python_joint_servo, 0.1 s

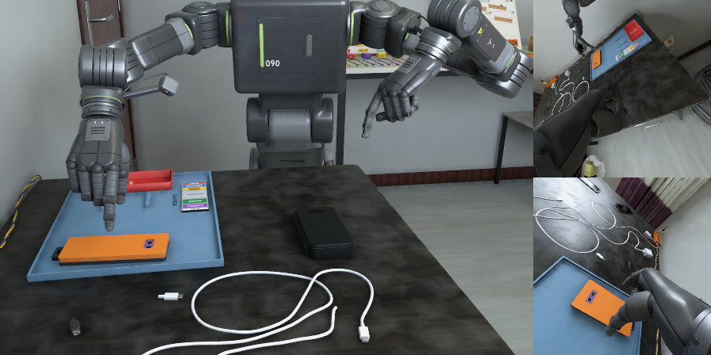R joints 88 27 -62 51 60 -63 12, 749 -249 828, 0 0 -100, 99 14 0, 55, tips 15 -2 124, 15 92 126, 6 44 74, -10 40 66, -22 39 60. L joints 73 52 -43 105 91 -89 -21, 486 216 884, -4 10 -99, -37 92 11, 0, tips 33 -78 94, 29 -110 121, 6 -41 64, -10 -37 59, -22 -37 55. Torso joints 169. Base. Camera 1502 31 1161, -94 -6 -35, -6 100 -1
right.servo_j([1.537, 0.478, -1.082, 0.890, 1.043, -1.106, 0.210])
right.gripper.move(0.055)
right.move_thumb(0.015, -0.002, 0.124)
right.move_index(0.015, 0.092, 0.126)
right.move_middle(0.006, 0.044, 0.074)
right.move_ring(-0.010, 0.040, 0.066)
right.move_little(-0.022, 0.039, 0.060)
left.servo_j([1.282, 0.906, -0.756, 1.841, 1.594, -1.548, -0.368])
left.gripper.move(0.000)
left.move_thumb(0.033, -0.078, 0.094)
left.move_index(0.029, -0.110, 0.121)
left.move_middle(0.006, -0.041, 0.064)
left.move_ring(-0.010, -0.037, 0.059)
left.move_little(-0.022, -0.037, 0.055)
torso.move(0.169)
base.move(0.000, 0.000, 0.000)

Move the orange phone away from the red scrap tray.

right.servo_j([1.491, 0.465, -1.085, 0.874, 1.019, -1.056, 0.221])
right.gripper.move(0.047)
right.move_thumb(0.015, 0.003, 0.124)
right.move_index(0.014, 0.084, 0.125)
right.move_little(-0.021, 0.039, 0.059)
left.servo_j([1.282, 0.906, -0.755, 1.842, 1.594, -1.548, -0.367])
left.move_middle(0.006, -0.040, 0.065)
left.move_little(-0.022, -0.038, 0.055)
